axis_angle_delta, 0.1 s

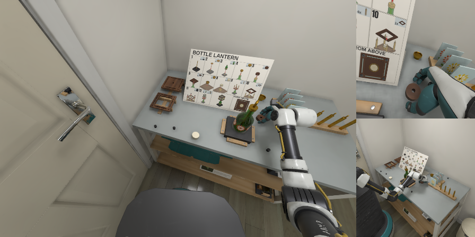R 596 -440 737, 18 29 -94, 87 -50 1, 56, tips 15 11 125, 24 82 126, 6 82 125, -10 40 66, -21 39 59. Base. Head 4 46. Camera 136 1 1320, 59 5 -81, 7 -100 -1

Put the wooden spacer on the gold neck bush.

position: -0.1 0.1 -0.3; rotation: 0.58 0.82 0.01 0.5; gripper: 5.4; thumb: 0.0 0.2 0.0; index: 0.0 -0.2 0.0; middle: 0.0 -0.2 0.1; ring: 0.0 0.0 0.0; little: 0.0 0.0 0.0
base: 0.0 0.0 0.0
